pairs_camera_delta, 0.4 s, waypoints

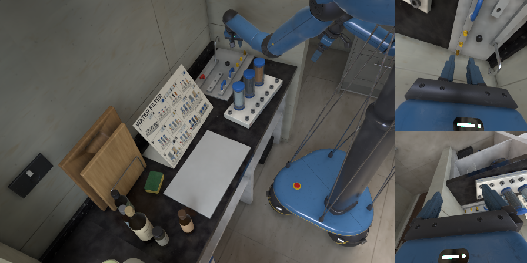R 590 -383 1460, -10 45 89, -61 68 -41, 94. L 212 -476 1622, 25 27 93, -93 -18 31, 30. Base. Camera 1988, -13 -60 -79

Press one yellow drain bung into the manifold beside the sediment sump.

R: position x=+0 y=+0 z=+0 | L: position x=+2 y=-20 z=+21 rotation rx=+0.8 ry=-0.5 rz=-0.9 | base forward=+0 left=+0 turn_left=+0.0
